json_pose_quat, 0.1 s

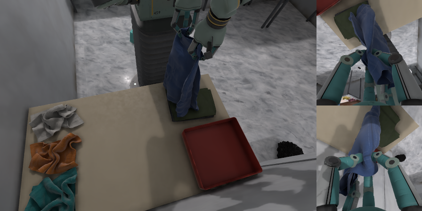R 414 -17 476, 28 1 -96, -5 100 0, 7, tips 0 -20 143, 11 -2 146, -3 -2 146. L 533 -14 476, -13 -1 -99, 5 -100 0, 2, tips 0 10 147, 6 -6 148, -8 -4 148. Base. Camera 885 -288 897, -41 16 -90, 28 96 5
{"right": {"position": [0.414, -0.017, 0.476], "rotation": [0.142, -0.024, 0.990, 0.004], "gripper": 0.007, "thumb": [0.000, -0.020, 0.143], "index": [0.011, -0.002, 0.146], "middle": [-0.003, -0.002, 0.146]}, "left": {"position": [0.533, -0.014, 0.476], "rotation": [0.001, 0.997, 0.025, -0.066], "gripper": 0.002, "thumb": [0.000, 0.010, 0.147], "index": [0.006, -0.006, 0.148], "middle": [-0.008, -0.004, 0.148]}, "base": [0.000, 0.000, 0.000]}

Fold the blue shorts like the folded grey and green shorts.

{"right": {"position": [0.412, -0.026, 0.461], "rotation": [0.138, -0.013, 0.990, 0.002], "gripper": 0.027, "thumb": [0.000, -0.002, 0.134], "index": [-0.025, -0.014, 0.118], "middle": [0.029, -0.016, 0.116]}, "left": {"position": [0.531, -0.025, 0.462], "rotation": [0.000, 0.998, 0.012, -0.067], "gripper": 0.038, "thumb": [0.000, -0.019, 0.128], "index": [-0.028, 0.016, 0.116], "middle": [0.026, 0.015, 0.117]}}
